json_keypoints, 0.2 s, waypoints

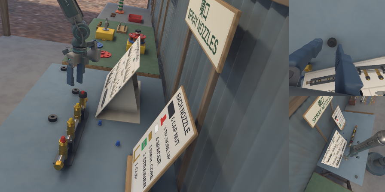R 629 48 880, 0 0 -100, 73 69 0, 41. Base. Camera 580 -1077 1460, 29 83 -48, 96 -24 16
{"arm": {"points": [628.9, 48.7, 1000.0, 607.0, 27.2, 880.0, 651.6, 69.4, 880.0]}, "base": [0.0, 0.0, 0.000]}

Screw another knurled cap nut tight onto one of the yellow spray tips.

{"arm": {"points": [628.9, 48.6, 989.1, 608.7, 26.3, 869.0, 649.2, 72.4, 869.3]}, "base": [-0.2, 0.0, 0.000]}
